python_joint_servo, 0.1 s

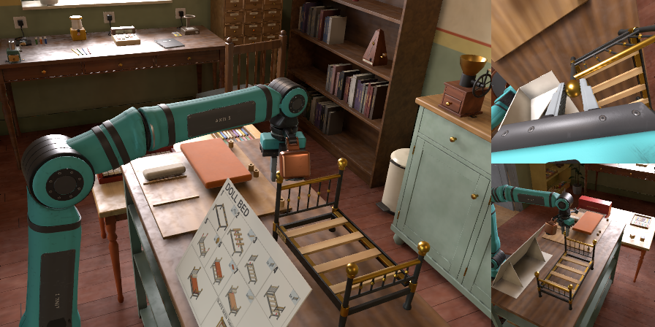R joints 2 5 84 0 91 113, 704 -24 239, 0 0 -100, 91 -42 0, 26. Base. Camera 13 -867 889, 49 72 -49, 83 -55 3
arm.servo_j([0.037, 0.081, 1.468, 0.001, 1.590, 1.966])
arm.gripper.move(0.026)
base.move(0.000, 0.000, 0.000)

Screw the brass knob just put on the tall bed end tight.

arm.servo_j([0.036, 0.081, 1.466, 0.002, 1.592, 2.490])
arm.gripper.move(0.000)
